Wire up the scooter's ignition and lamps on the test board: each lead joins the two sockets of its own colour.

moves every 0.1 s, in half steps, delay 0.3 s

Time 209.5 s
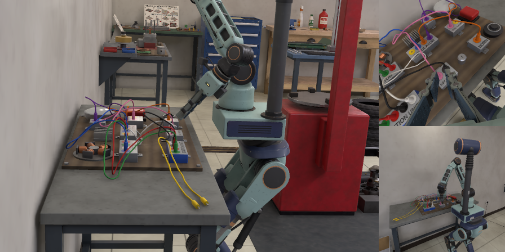C515 R501606702442577527542501591018e505500741

R512470405476512477500
R506488402474514477500
R502502400474514477500
R500506400474512477500
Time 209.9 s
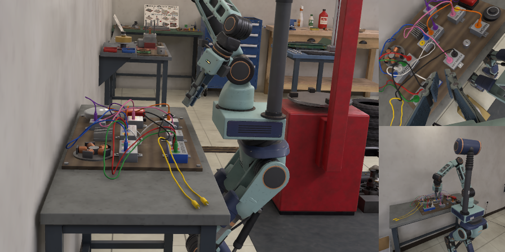C515 R506593685455588518551508586018e504499747

R502506402474512477500
R500506401472514477500e461536472
R500508403472514477500
R500508401472514477500
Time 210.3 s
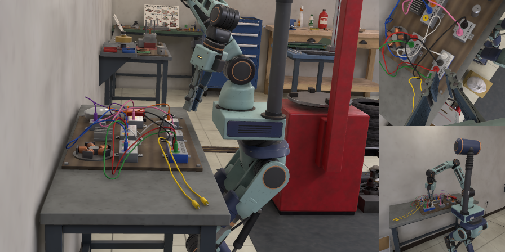C515 R506593664473596505561513578018e498504742

R502508404474512477500
R502508402474514477500
R498510401472514477500
R500508403472514477500
